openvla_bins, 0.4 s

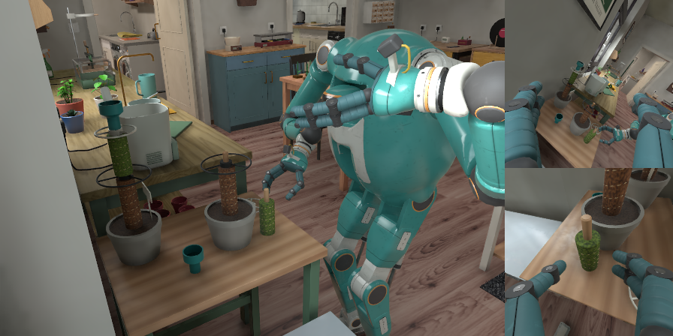R 80 75 1175, -49 80 -34, -78 -23 59, 67, tips 0 -42 145, 12 42 146, -12 42 147. L 112 -128 597, -78 -16 60, 51 -72 48, 126, tips 0 75 145, 12 -74 147, -12 -74 147. Base. Camera 665, -4 -91 -41

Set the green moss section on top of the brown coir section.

109 159 115 128 128 128 114 128 130 128 128 126 128 128 126 128 128 128 128 128 128 128 255 128 128 128 128 128 128 128 128 128 128 128 128
